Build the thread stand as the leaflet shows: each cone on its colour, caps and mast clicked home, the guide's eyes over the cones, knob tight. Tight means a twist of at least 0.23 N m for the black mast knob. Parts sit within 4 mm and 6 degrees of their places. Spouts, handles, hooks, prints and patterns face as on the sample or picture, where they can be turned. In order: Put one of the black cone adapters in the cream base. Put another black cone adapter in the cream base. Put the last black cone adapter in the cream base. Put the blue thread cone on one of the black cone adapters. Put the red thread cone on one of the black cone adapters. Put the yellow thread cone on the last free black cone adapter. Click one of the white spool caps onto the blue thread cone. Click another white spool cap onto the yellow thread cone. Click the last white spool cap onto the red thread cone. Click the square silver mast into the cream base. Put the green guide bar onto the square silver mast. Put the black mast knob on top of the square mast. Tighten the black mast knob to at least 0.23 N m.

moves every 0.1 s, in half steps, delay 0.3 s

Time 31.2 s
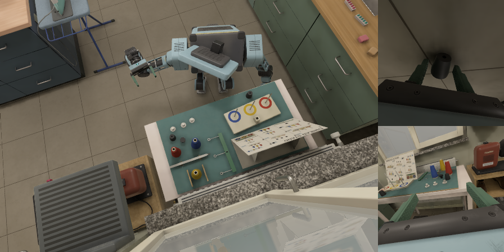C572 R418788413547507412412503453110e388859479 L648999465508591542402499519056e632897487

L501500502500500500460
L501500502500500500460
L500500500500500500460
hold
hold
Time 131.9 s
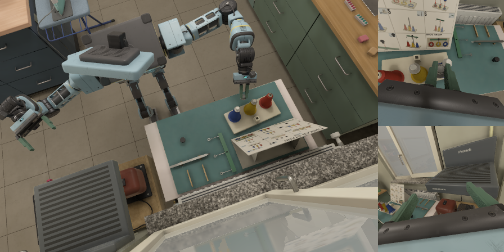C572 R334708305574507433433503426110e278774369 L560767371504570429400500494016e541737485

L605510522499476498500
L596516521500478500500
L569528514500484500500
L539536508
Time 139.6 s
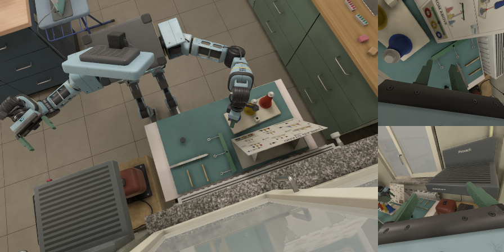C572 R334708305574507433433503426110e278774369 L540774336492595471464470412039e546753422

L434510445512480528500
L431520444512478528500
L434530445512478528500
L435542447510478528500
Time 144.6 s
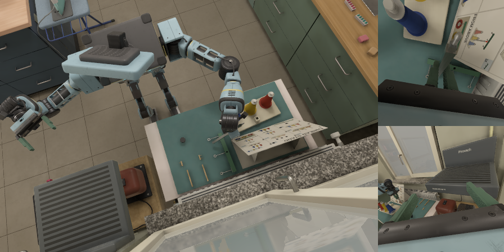C572 R334708305574507433433503426110e278774369 L541782330517598509536502407012e537742401

L573462544513498466500e504454522
L575454546513498466500e506470523
L580454548513498466500e509482526
L584460551513498466500e511486532
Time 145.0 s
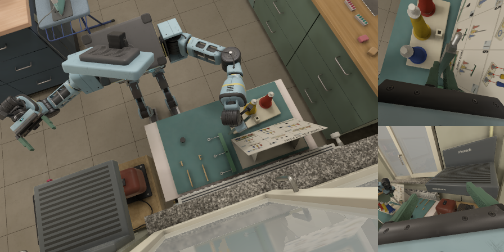C572 R334708305574507433433503426110e278774369 L557774339543589519537501407012e538730406

L581466550510498469500
L560492538508498480500
L535514522505500490500
L516516509
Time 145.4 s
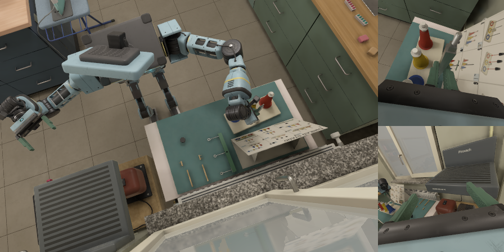C572 R334708305574507433433503426110e278774369 L574764350563573527539501408012e540725412

hold
hold
hold
L499514498
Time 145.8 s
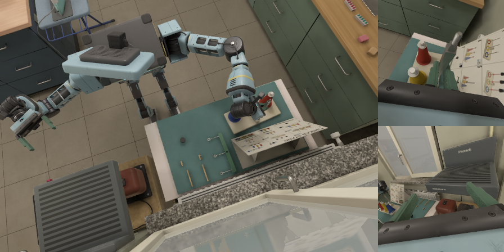C572 R335708305574507433433503426110e278774369 L583765356570565531540500408012e542726416

L499526496
L499520496
hold
hold
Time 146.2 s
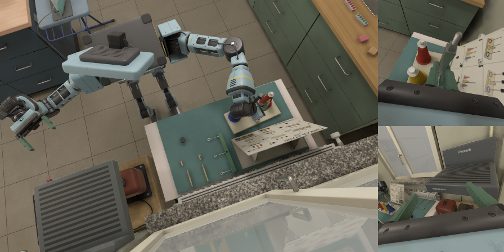C572 R334708305574507433433503426110e278774369 L583767356570565531540501408012e542727416

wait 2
L501502502
L501504502
L500506500
L500506500
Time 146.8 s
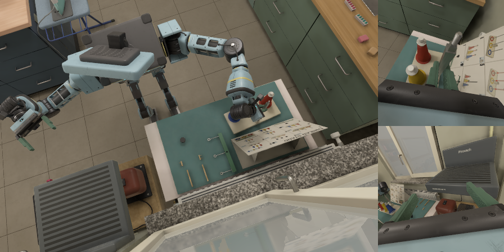C572 R334708305574507433433503426110e278774369 L583769355570565530540500408012e542728416

L498506501
L498506501
L500506500
L500508500
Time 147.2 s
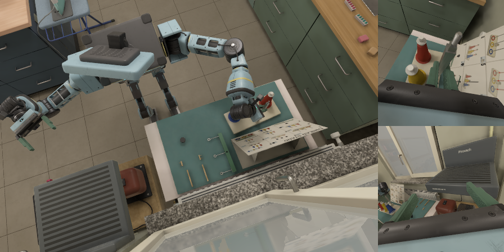C572 R334708305574507433433503426110e278774369 L583770355570565531540500408012e543728416

L500506500
L500506500
L500506500
L500506500
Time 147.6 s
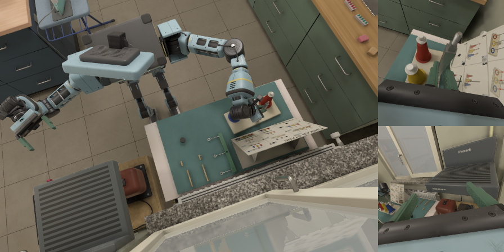C572 R334708305574507433433503426110e278774369 L583772356570565531540500408012e543729416

L500506500
L500506500
L500506500
L500506500
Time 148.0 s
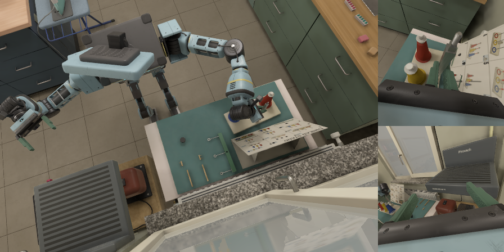C572 R334708305574507433433503426110e278774369 L583773356570565531540500408012e543730415

L500508500
L500508500
L499506498
L497504499
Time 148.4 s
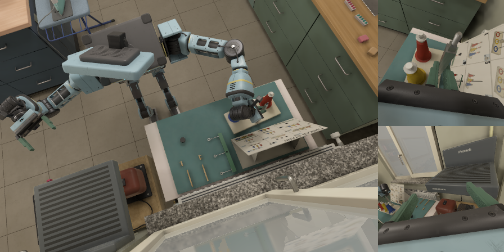C572 R334708305574507433433503426110e278774369 L583774356570565531540500408012e543730415

L498506501
L500506500
L500506500
L500506500
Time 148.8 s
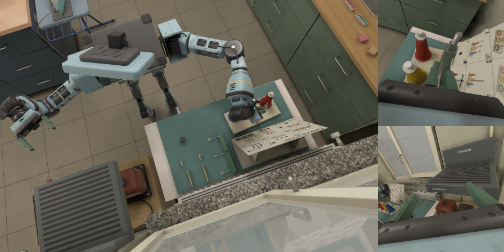C572 R334708305574507433433503426110e278774369 L583776355570565531540500408012e543731415

L500508500
L500508500500502500500
hold
L503508501
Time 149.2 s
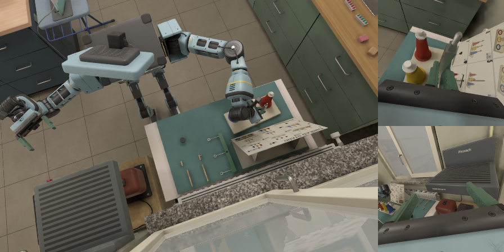C572 R334708305574507433433503426110e278774369 L583777355570564531540500408012e543731415

L504508501
L504508499
L500508500
L499508503
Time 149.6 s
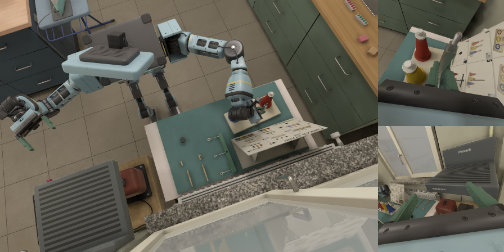C572 R334708305574507433433503426110e278774369 L583777355571564530539500408012e543731415

L503508503
L506508504
L505506502
L504506501
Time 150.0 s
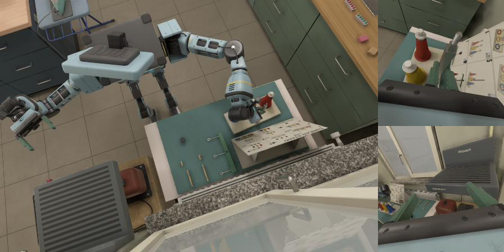C572 R334708305574507433433503426110e278774369 L583777355571564530539500408012e543731415

L506508498
L504508499
L501506497
L499508498
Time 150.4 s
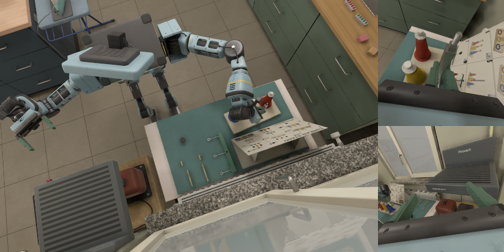C572 R334708305574507433433503426110e278774369 L583777355570565530539500408012e543731416

hold
L499508498
L499506498
L498508501
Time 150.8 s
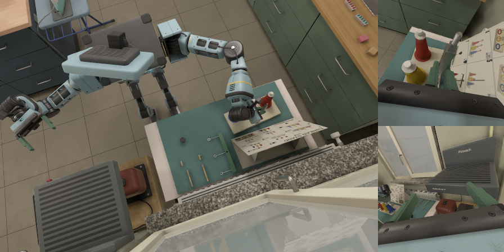C572 R334708305574507433433503426110e278774369 L583777355571564530539501408012e543731415

hold
L499508503
L499508504
hold
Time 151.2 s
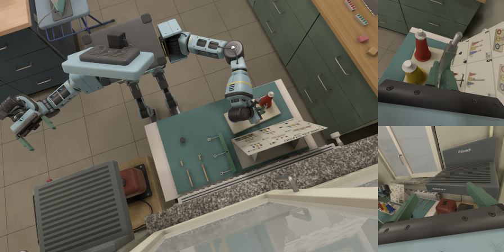C572 R334708305574507433433503426110e278774369 L583777355571563530539500408012e543731415

L503506503
L503508503
L504508505
hold
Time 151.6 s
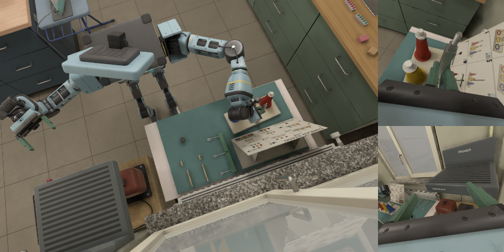C572 R334708305574507433433503426110e278774369 L583777356571564530539499408012e543732416

L505506502
L507508502
L507508502
hold
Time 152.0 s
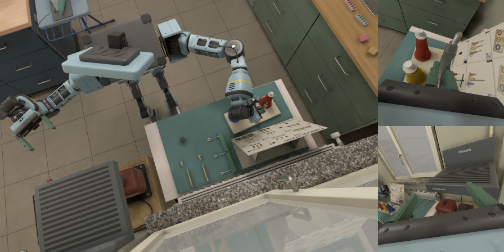C572 R334708305574507433433503426110e278774369 L583777356571565529539499408012e543732416

L506506500
L506508498
L506508498
L506508498
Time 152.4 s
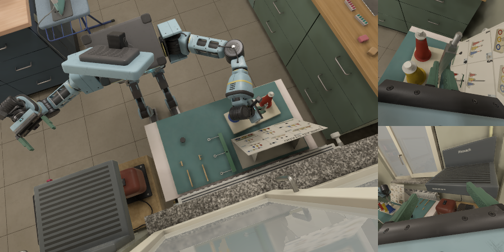C572 R334708305574507433433503426110e278774369 L583777356570565530539500408012e543732416

L505508496
hold
L503506497
L501508497
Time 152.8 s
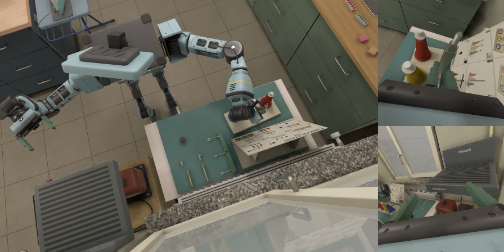C572 R334708305574507433433503426110e278774369 L584777355570565530539501408012e543732415

L501508496
L499506496497500499500
L499508496
L497508497
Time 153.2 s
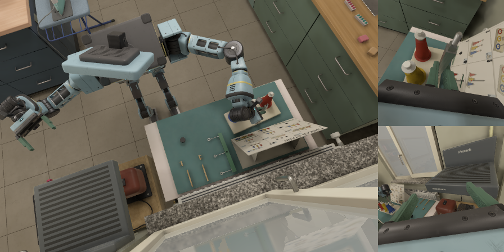C572 R334708305574507433433503426110e278774369 L583777355570564531539501408012e543732414

L497506497
L497508499
L497508499
L496506499
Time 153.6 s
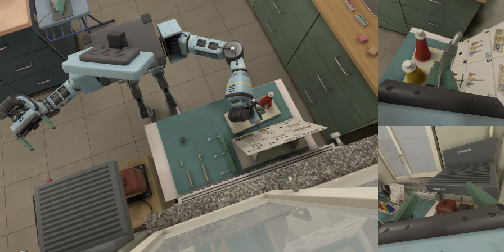C572 R334708305574507433433503426110e278774369 L583777355571563531540501408012e543732414

L496508501
L497508503
hold
L499506503
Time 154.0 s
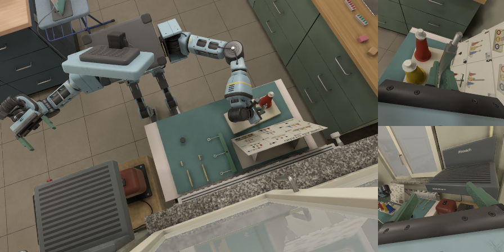C572 R334708305574507433433503426110e278774369 L583777355572563531539500408012e543732414

L497506503
L499508504
L499508504
L499508504
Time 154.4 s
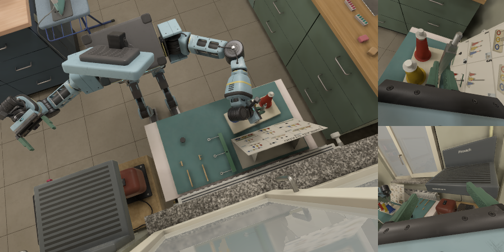C572 R334708305574507433433503426110e278774369 L582777355572563530539499408012e543732415

L502508506
L504508505
hold
L506508504
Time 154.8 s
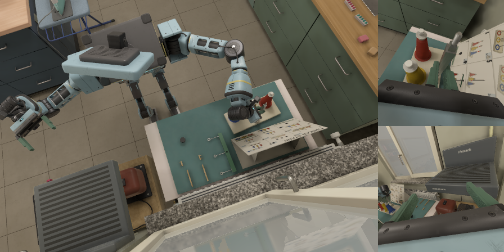C572 R334708305574507433433503426110e278774369 L582777356571564529539498408012e543732416

L506508506
L506508506
L508508504
L510508503
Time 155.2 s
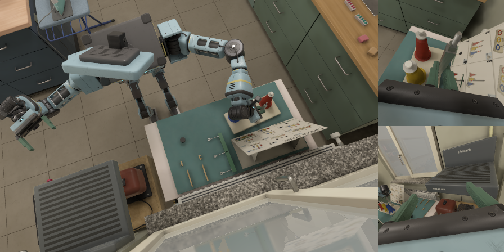C572 R334708305574507433433503426110e278774369 L583777356570565529539499408012e544732417

hold
L508508504
L509508501
L508508499
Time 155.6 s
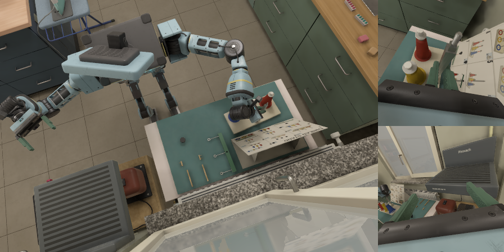C572 R334708305574507433433503426110e278774369 L583777356570565529539499408012e544732416

L508508499
L508508499
L510508499
L508508497
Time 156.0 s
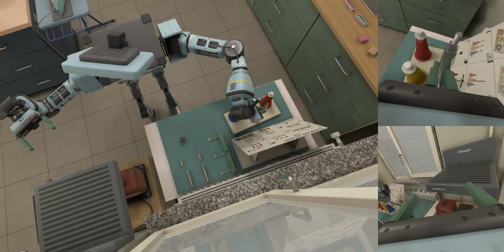C572 R334708305574507433433503426110e278774369 L584777356569566530539501408012e543732416

L505508496
hold
L505506496
L505508496
